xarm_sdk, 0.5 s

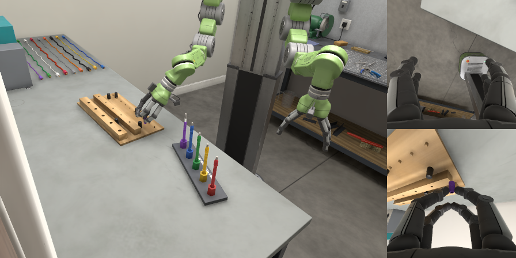R 570 -202 98, 46 -41 -79, 66 75 0, 8, tips 18 -11 146, 18 13 146, -18 5 146, -18 -8 146. L 452 376 178, 0 0 -100, 0 -100 0, 126, tips 18 74 147, 18 -74 147, -18 -74 147, -18 74 147. Base. Camera 1311 424 670, -74 -39 -54, -51 86 8
right.set_servo_cartesian([569.8, -201.8, 98.2, -179.9, 38.1, 138.4])
right.set_gripper_position(52)
right.move_thumb(18.1, -10.6, 146.4)
right.move_index(18.4, 13.1, 146.3)
right.move_middle(-18.4, 4.9, 146.3)
right.move_ring(-18.4, -7.6, 145.8)
left.set_servo_cartesian([451.6, 376.3, 177.9, -180.0, 0.1, 0.0])
left.set_gripper_position(850)
left.move_thumb(18.4, 74.0, 146.6)
left.move_index(18.4, -74.1, 146.5)
left.move_middle(-18.4, -74.1, 146.5)
left.move_ring(-18.4, 74.1, 146.5)
base.move(0.0, 0.0, 0.0)

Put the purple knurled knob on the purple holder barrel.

right.set_servo_cartesian([563.6, -117.3, 170.3, -179.9, 38.2, 145.2])
right.set_gripper_position(0)
right.move_thumb(18.1, -4.3, 144.2)
right.move_index(18.4, 4.0, 143.3)
right.move_middle(-18.4, -4.3, 142.2)
right.move_ring(-18.4, 1.7, 142.1)
left.set_servo_cartesian([451.8, 376.4, 177.7, -180.0, 0.1, 0.0])
base.move(-0.1, 0.0, 0.0)
